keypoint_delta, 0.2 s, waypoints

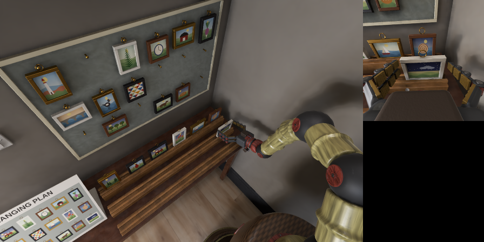R 294 938 707, -59 26 76, 79 1 61, 132. Base. Camera 1037, 1 78 63, 100 -1 0

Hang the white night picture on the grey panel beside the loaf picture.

R498499501520502515482501486 B500500500
